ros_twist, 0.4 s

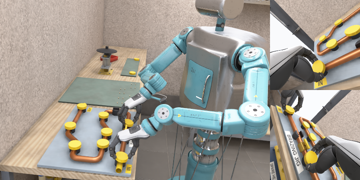R 485 12 58, 16 -6 -99, 98 10 15, 41, tips 15 15 124, 25 71 126, 6 71 125. L 591 249 57, 17 -5 -98, -97 16 -18, 41, tips 16 -18 124, 23 -74 125, 7 -75 125. Base. Camera 874 990 634, -36 -86 -37, -93 35 8

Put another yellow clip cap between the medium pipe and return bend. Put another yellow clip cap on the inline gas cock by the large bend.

right_twist: {linear: {x: 0.014, y: -0.006, z: -0.011}, angular: {x: 0.17, y: 0.39, z: 0.00}}
right_gripper: {position: 0.026}
right_thumb: {thumb_x: 0.000, thumb_y: 0.000, thumb_z: 0.000}
right_index: {index_x: 0.000, index_y: 0.000, index_z: 0.000}
right_middle: {middle_x: 0.000, middle_y: 0.000, middle_z: 0.000}
left_twist: {linear: {x: 0.014, y: -0.004, z: -0.009}, angular: {x: 0.17, y: 0.38, z: 0.00}}
left_gripper: {position: 0.026}
left_thumb: {thumb_x: 0.000, thumb_y: 0.000, thumb_z: 0.000}
left_index: {index_x: 0.000, index_y: 0.000, index_z: 0.000}
left_middle: {middle_x: 0.000, middle_y: 0.000, middle_z: 0.000}
cmd_vel: {linear: {x: 0.000, y: 0.000}, angular: {z: 0.000}}
